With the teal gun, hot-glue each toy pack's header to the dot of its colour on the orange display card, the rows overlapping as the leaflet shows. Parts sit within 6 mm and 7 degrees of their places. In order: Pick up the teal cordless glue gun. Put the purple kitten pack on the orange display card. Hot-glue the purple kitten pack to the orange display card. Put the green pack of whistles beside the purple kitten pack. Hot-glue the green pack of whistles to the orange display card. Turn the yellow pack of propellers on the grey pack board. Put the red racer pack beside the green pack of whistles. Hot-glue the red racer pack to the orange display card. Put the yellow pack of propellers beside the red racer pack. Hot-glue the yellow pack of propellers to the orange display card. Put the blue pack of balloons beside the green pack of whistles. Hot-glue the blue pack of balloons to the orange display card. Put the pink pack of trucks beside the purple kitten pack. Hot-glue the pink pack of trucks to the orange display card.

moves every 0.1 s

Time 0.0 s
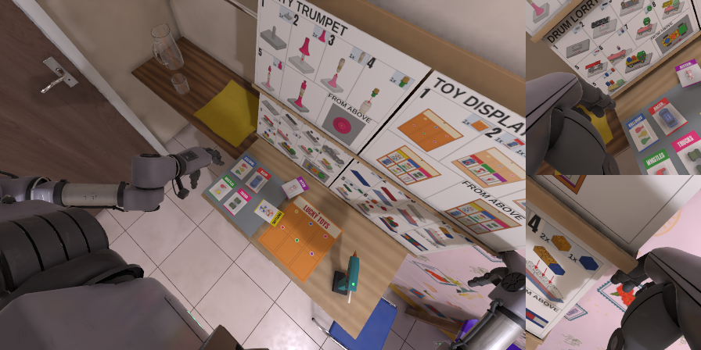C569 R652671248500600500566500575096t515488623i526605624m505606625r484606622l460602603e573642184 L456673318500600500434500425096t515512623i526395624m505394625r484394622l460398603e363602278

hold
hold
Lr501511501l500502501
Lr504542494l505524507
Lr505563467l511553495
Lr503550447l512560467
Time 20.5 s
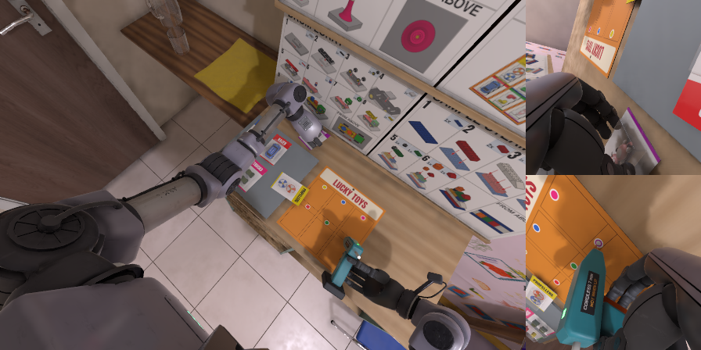C569 R560667252418502557508599509037t515522624i523573625m505574625r487569622l467569609e545652158 L546686359540587527445500583037t515481624i523428625m505430625r489460561l473462555e474633301

Lr500500497l500500498
Rt501508499i500494499m500495499 Ll500499498
Rt500503500i500498500m500498500 Lr500499497l500499498
Rt500499500i500501500m500501500r500501500
Rl500501500
Rr500501500l500502500 Lr500499498l500499499
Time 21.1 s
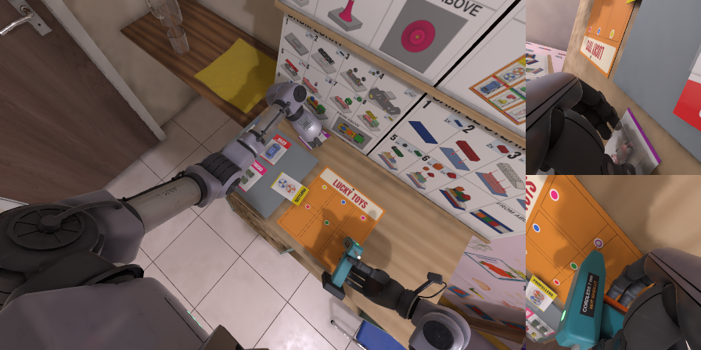C569 R560667252418502557508599509043t514519624i523577626m505578625r487570622l467570609e545652158 L546686359540587527445500583037t515481624i523428625m505430626r488459557l473461552e474633301

Rt501501500i500499500m500499500r500501500
hold
Rm500498499 Lr500499499l500499499
Ri500497499
Rt501502499
Ri500496499m500497499
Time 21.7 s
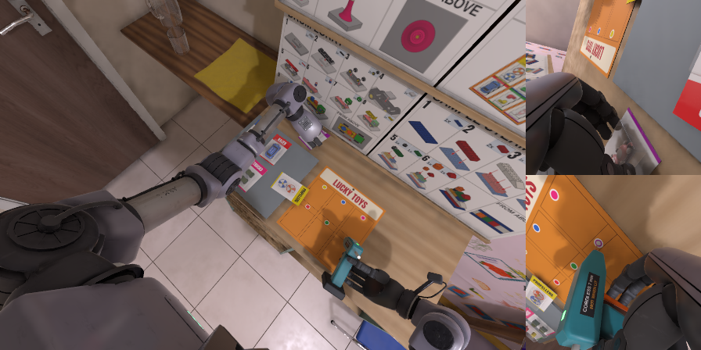C569 R560667252418502557508599509044t514519624i523577625m505578625r487571622l467571609e545652158 L546686359540587527445500583037t515481624i523428625m505430626r488457555l472460551e474633301

hold
Rt501501500i500498500m500499500r500501500l499502500
R500498500t501502500i500499500 L500497500
R501494500 L500494500
R504486497m500499500 L499492499
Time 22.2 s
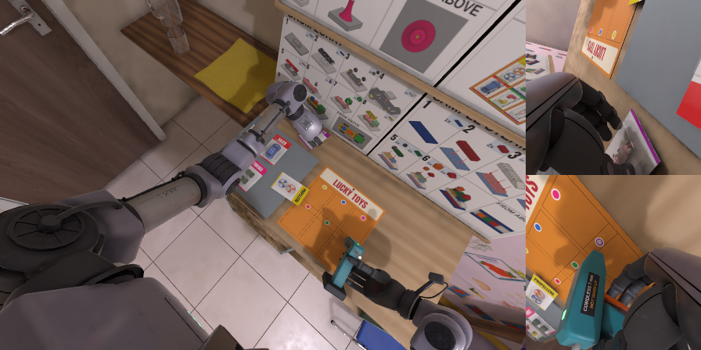C569 R560665252418502557508599509044t514520624i523578625m505579625r487572622l467572609e546652157 L546685359540587527445500583036t515481624i523428625m505432625r488457555l472460551e474634301

R510480492 L498492496t500485498i500506499m500510497
R521481481500501500500 L495493489
R531486472500502500500 L492496481
R538491464 L488497473
R541493462500502501500 L486496467
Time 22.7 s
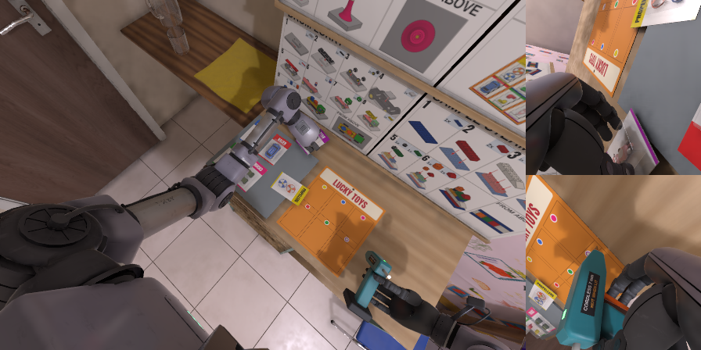C569 R574658240419502559509599508044t514520624i523579625m505579625r487572622l467573609e564637140 L541681351540587528444499583035t514480625i523428625m505432626r488457555l472460551e469640294

R539494465500503501500 L484491462
R534495470 L484488460
R528495476500501500500 L486485463
R521496482500501500500 L490485470
R512498490 L494485476
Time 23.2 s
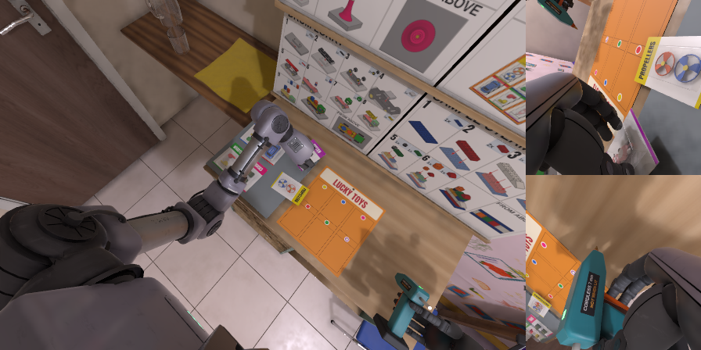C569 R589656227421502561508599508044t515520624i523579625m505579625r487572622l467573609e579612127 L535675333540587528444499583035t514480625i523428625m505432626r488457555l472460551e461651279

L496488482
R500500500 L497493490
L499497497
hold
L501500500
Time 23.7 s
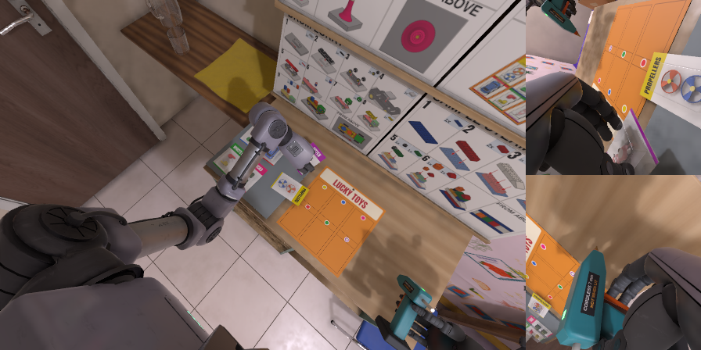C569 R589656227421502561508599508044t515520624i523579625m505579625r487572622l467573609e580611126 L534672329540587527444500583035t514480625i523428625m505432626r488457555l472460551e461652275

hold
B495495493
B486486482
B475476469
Lt502485497m500511496 B466468458
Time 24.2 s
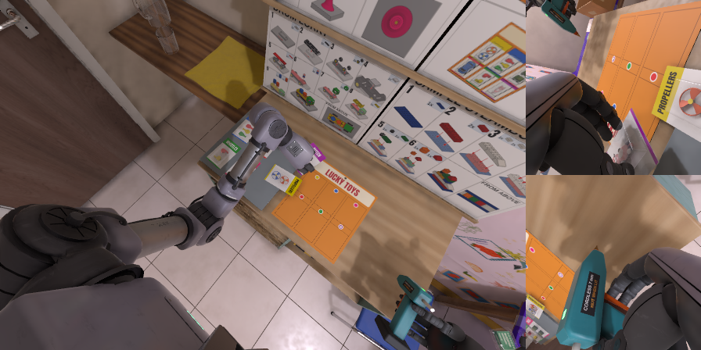C569 R589656227421502561508599508044t515520624i523579625m505579625r487572622l467573609e581611130 L534672329540587527445500583035t514480625i523428625m505432626r488457555l472460551e460652277

B459462450
B454459445
B452457443
B453458443
B457461447
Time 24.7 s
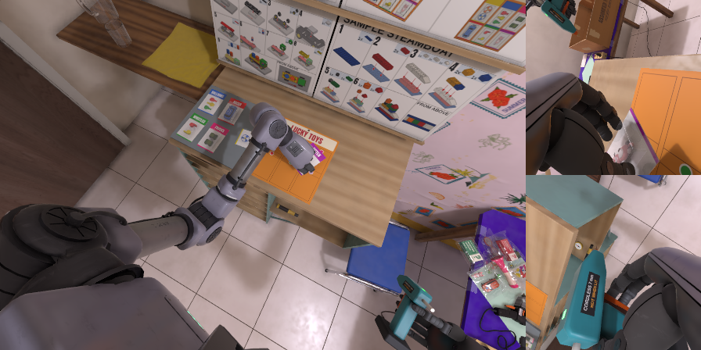C569 R589656226421502561508599508044t515520624i523579625m505579625r487572622l467573609e581610131 L534672328540588527445500583035t515480625i523428625m505432626r488457555l472460551e460652278

B464467456
B471474465
B482483477
L499499503
hold
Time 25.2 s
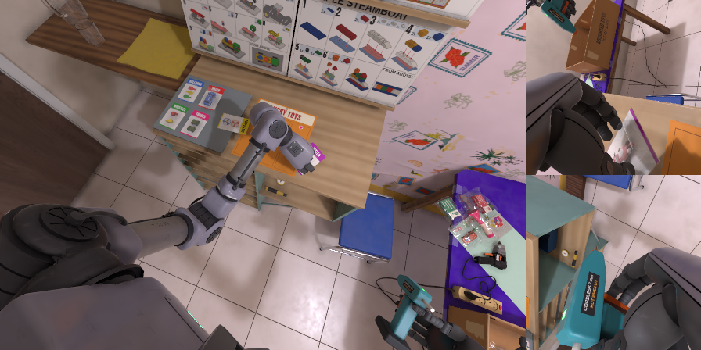C569 R589656226421502561508599508044t515520624i523579625m505579625r487572622l467573609e580610127 L534672328540587527445500583035t515480625i523428625m505432626r488457555l472460551e461652275

hold
hold
hold
hold
hold
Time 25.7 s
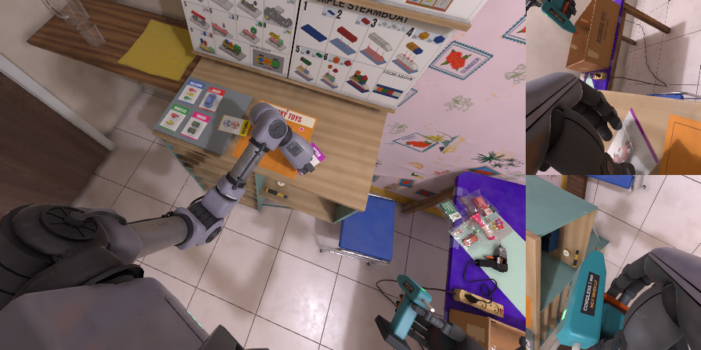C569 R589656227421502561508599508044t515520624i523579625m505579625r487572622l467573609e580611126 L534672329540587527445500583035t515480625i523428625m505432626r488457555l472460551e461652275

hold
hold
L498500500500497500500
L495500501500493500500
L492501501500489500500
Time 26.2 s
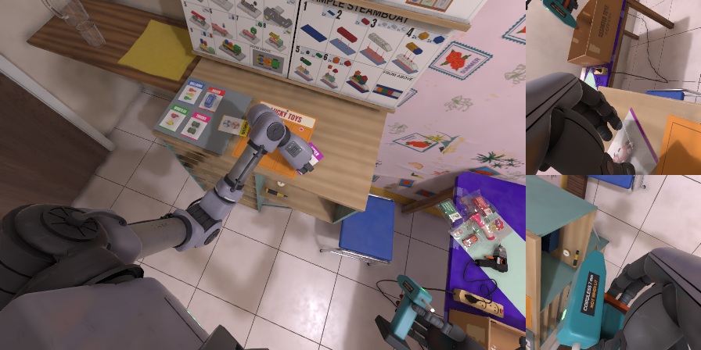C569 R589656227421502561508599508044t515520624i523579625m505579625r487572622l467573609e580611126 L532672329538587530439500579035t515480625i523428625m505432626r488457555l472460551e460652274

L491501501500487500500
L490501501500485500500
L489501501500483500500
L488501502500482500500
L488502501500482500500
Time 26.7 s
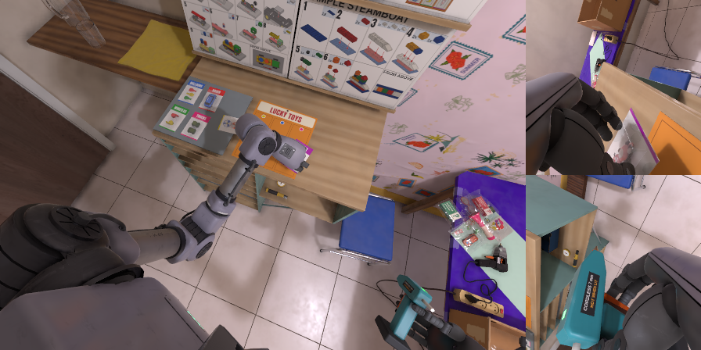C569 R589656227421502561508599508044t515520624i523579625m505579625r487572622l467573609e580611126 L526673330528588539419500559035t515480625i523428625m505432626r488457555l472460551e455655266

L490504501500484500500
L492508502501487500500
L494514502501491500500
L497520500500495500500
L499520500500498500500
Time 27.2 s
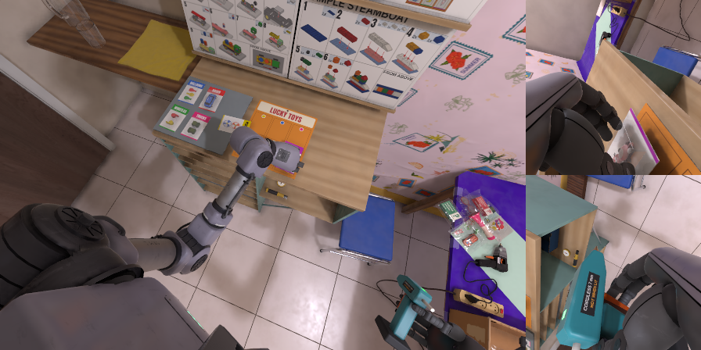C569 R589656227421502561508599508044t515520624i523579625m505579625r487572622l467573609e580611126 L522679331521588543410500544035t515480625i523428625m505432626r488457555l472460551e452657258

L500518500500499500500
L500510500
hold
hold
hold
L501503502501501499500
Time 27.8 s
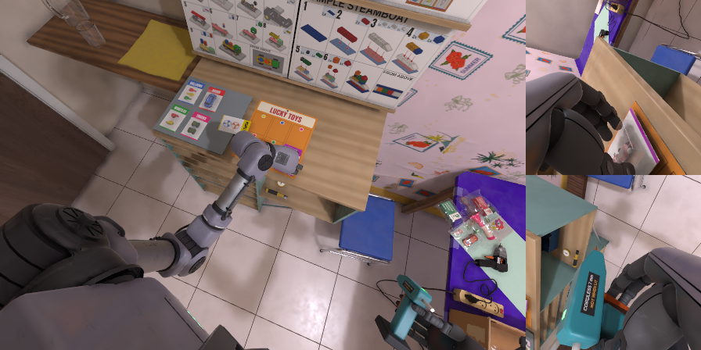C569 R589656227421502561508599508044t515520624i523579625m505579625r487572622l467573609e580611126 L522683331521587544410500543035t515480625i523428625m505432626r488457555l472460551e451657257

L502506504502502499500
L501507503
L501507501501501500500
hold
hold
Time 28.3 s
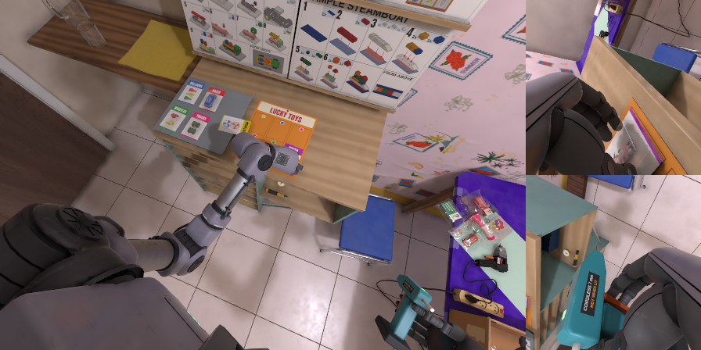C569 R589656227421502561508599508044t515520624i523579625m505579625r487572622l467573609e580611126 L523685332523586545411500545036t516482625i523429625m505433625r488457555l472460551e450657257

L499504500
hold
Lt499488498i500503499m500507498
Lt500496500i500501500m500502500
L500503500t500501500i500499500m500499500
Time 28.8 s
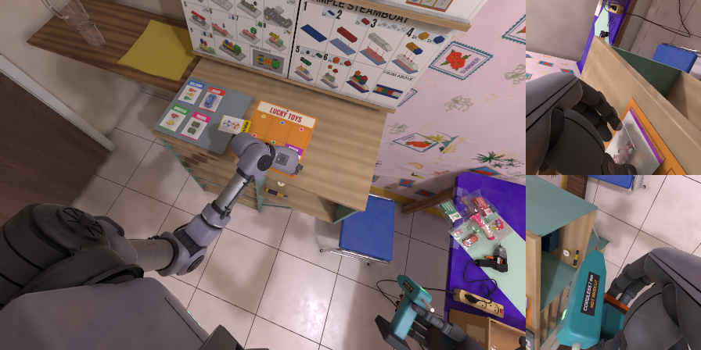C569 R589656227421502561508599508044t515520624i523579625m505579625r487572622l467573609e580611126 L523685332523586545411501545036t516482625i523429625m505433625r488457555l472460551e450657257

L500502500
L499501500i500499500m500498500
L499499500t500500499i500499500
L500498500t500503500i500497500m500496501
L500492500t499504500i501494500m500491501r500501503l500501502
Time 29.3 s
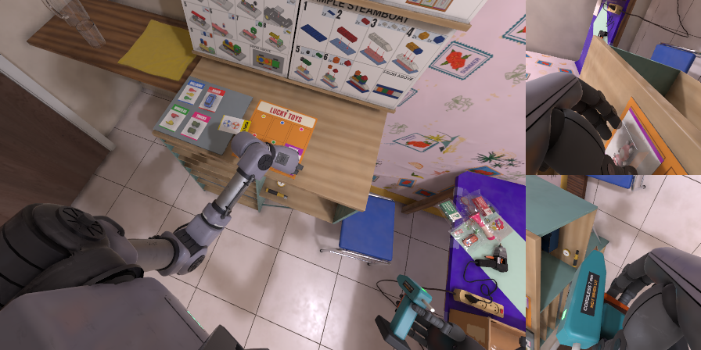C569 R589656227421502561508599508044t515520624i523579625m505579625r487572622l467573609e580611126 L523685332522586545411500545042t516485624i523426625m505430625r488457555l472460551e450657258

L501486500t499502500m500490500r500502506l500501504
L501481500t499499500i500498500m500494500r500503507l500501504
L501479500r500502506l500501505
L500480500r500500505l500501504
L500483500t500499500r500500503l500501504
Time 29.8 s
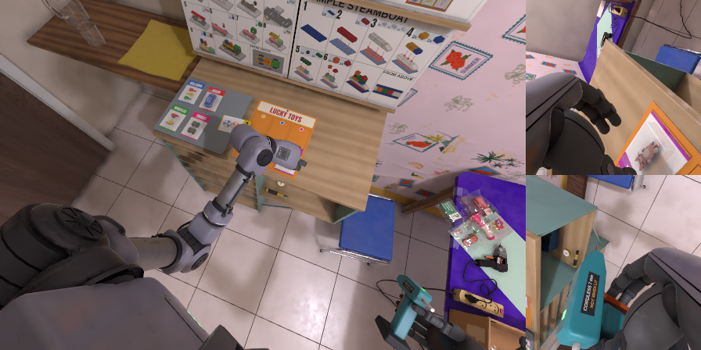C569 R589656227421502561508599508044t515520624i523579625m505579625r487572622l467573609e580611126 L523675332522586545411500545048t515485625i523422625m505422625r489460565l473462558e453656259

L500491500
L501496500
hold
Li500499500
B500501500
B497506500
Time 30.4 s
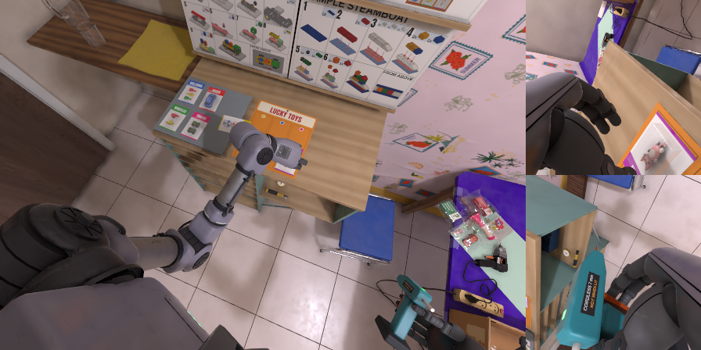C569 R589656227421502561508599508044t515520624i523579625m505579625r487572622l467573609e580611126 L523673332522586545411500545048t515485625i523422625m505422625r489460566l473462560e454656259

B490517500
B483530500
B477541500
B472549500
B469554499
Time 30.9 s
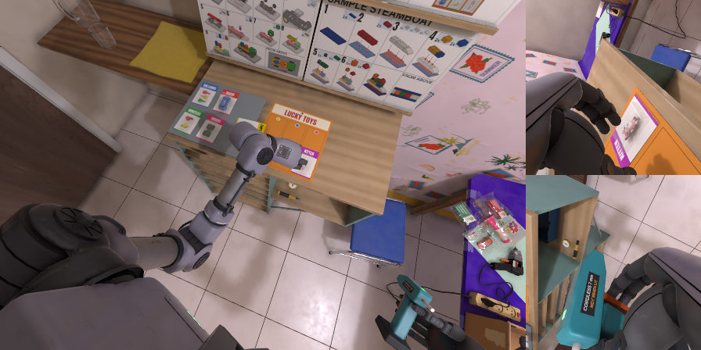C569 R589656227421502561508599508044t515520624i523579625m505579625r487572622l467573609e580611126 L523673332522586545411500545048t515485625i523422625m505422625r489460566l473462560e454656259

L499500500 B468556499
B468556500
B471551500
B474546500
B480535499
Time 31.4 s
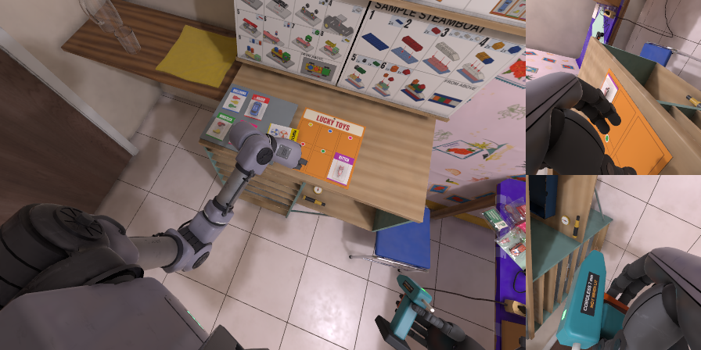C569 R589656227421501561508599508044t515520624i523579625m505579625r487572622l467573609e580611126 L523673332522586545411499545048t515485625i523422625m505422625r489460566l473462560e454656259

B486524500
B493512500
hold
hold
hold
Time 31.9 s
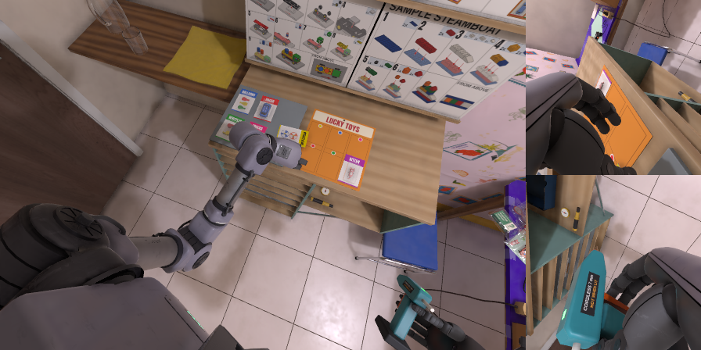C569 R589656227421502561508599508044t515520624i523579625m505579625r487572622l467573609e580611126 L523673332523586545411500545048t515485625i523422625m505422625r489460566l473462560e453656259

hold
hold
hold
hold
R497500510 L491499506498500501500t500503500i500497500m500497500
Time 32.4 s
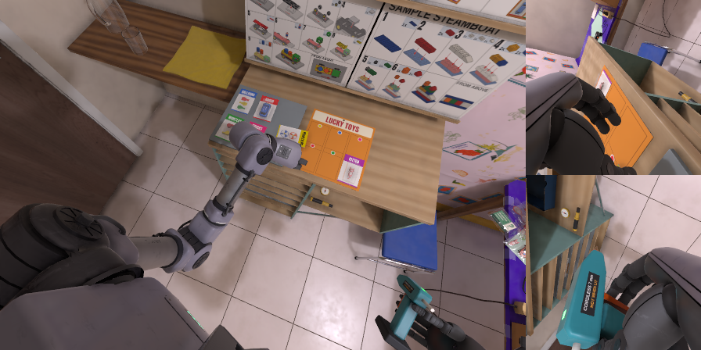C569 R589656227421502561508599508044t515520624i523579625m505579625r487572622l467573609e580611126 L523673332522586545411500545048t515485625i523422625m505422625r489460566l473462560e453656259

R494500522 L480498514495499502500
R489500536500499500500 L468497524492499504500m500497500
R487499544 L462497528491499505500
R486499550500499500500 L457498531489499505500
R486499553499499501500 L454497532488499505500
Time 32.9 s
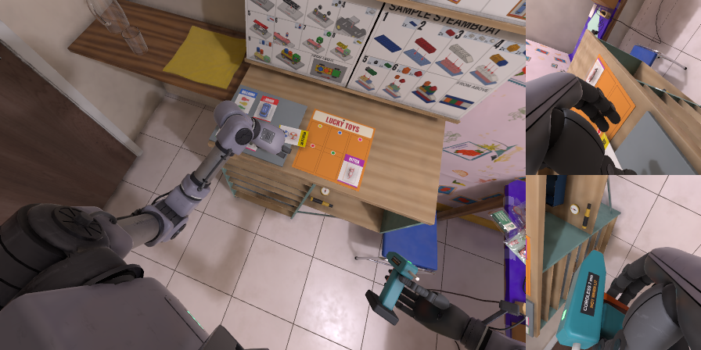C569 R584656244420502560508599508044t515520624i523579625m505580625r487572622l467573609e571635144 L507673342516593534410499544054t515488625i524419625m505418625r489460566l473462560e433653280

R485500555499498501500 L452496534487499505500
R484500556 L452496535488499505500
R484500555500499500500 L453497535488499505500
R485500553500499500500 L454498532488499505500
R485499554 L457498530489499505500
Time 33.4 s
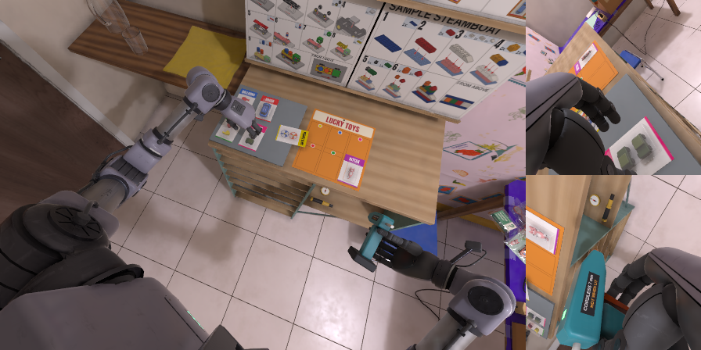C569 R576656271418501558507599507044t515520624i523579625m505580625r487572622l467573609e558650183 L483671359506599513409500542054t515488625i524419625m505418625r489460566l473462560e411635302

R485499555499499500500 L462497527490499504500
R485499554499499500500 L471498521492499504500
R486499554499499500500 L478499516494499503500
R486500553500499499500 L488500509
R485500553500499499500 L495500503499500501500
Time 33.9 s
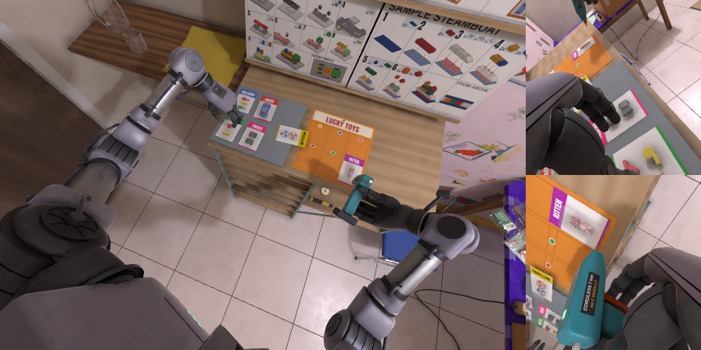C569 R569656300417501556507600507044t515520624i523579625m505580625r487572622l467573609e547646214 L468670369501600500409500541054t515488625i524419625m505418625r489460566l473462560e410627310

R485500554499499500500
R486500552499499500500
R487501549
R489503541
R493509529499500500500
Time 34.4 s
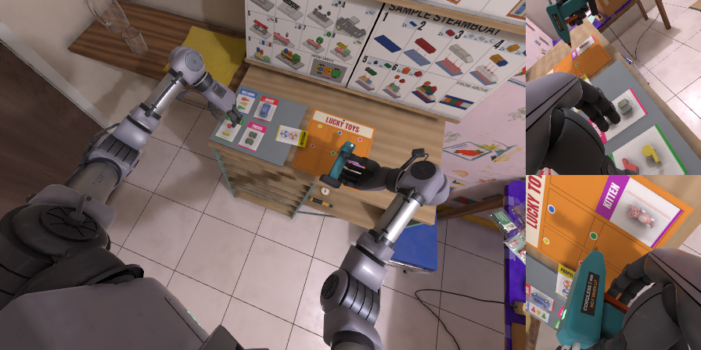C569 R561656325415501553506600507044t515520624i523579625m505580625r487572622l467573609e545633234 L468670369500600500409500541054t515488625i524419625m505418625r489460566l473462560e410627310

R496514519
R499511510
hold
R501500500
L501500500
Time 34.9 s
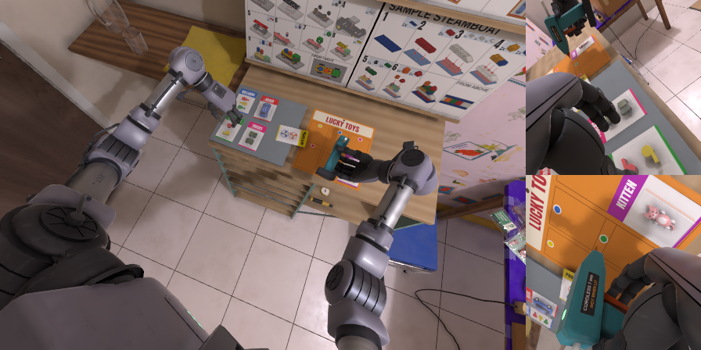C569 R560660330415502553506600506044t515520624i523579625m505580625r487572622l467573609e546629238 L468670368500600500409500541054t515488625i524419625m505418625r489460566l473462560e410627311

R500501500 L501502500
R500506500500500499500 L500512501
R499512499 L500523503500501500500
R499514498 L500526502
R499512499499501499500 L501523501
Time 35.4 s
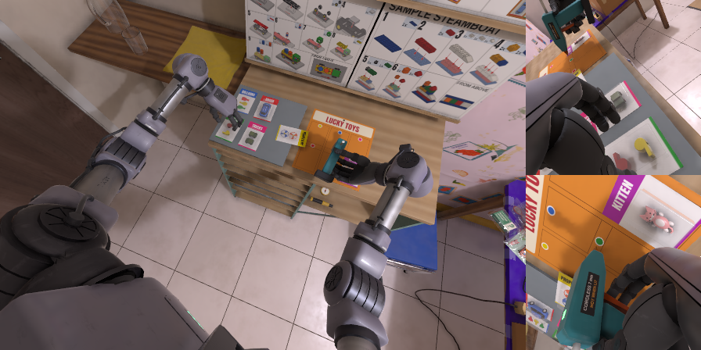C569 R559664330415503553507600506044t515520624i523579625m505580625r487572622l467573609e546630237 L468678369500600500409500542054t515488625i524419625m505418625r489460566l473462560e414630310

R500506500 L500519501
R499502500 L500515501
L500508500
hold
L500500500
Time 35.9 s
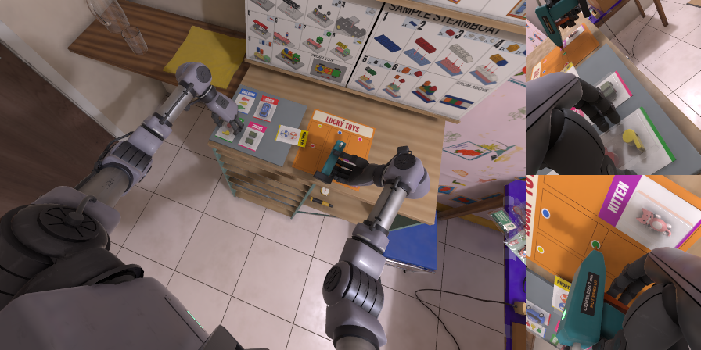C569 R559666330416504554508600506044t515520624i523579625m505580625r487572622l467573609e546630237 L468684369500600500409500542054t515488625i524419625m505418625r489460566l473462560e416632309

hold
Rt500502500i500496499m500497499 Lt500498500i500502500m500501500
Rt500507500i499493499m500495499 Lt500494500i500505500m500505500
Rt501512499i499491499m500494499
Rt502512498 Lt500495500i500505500m500505500
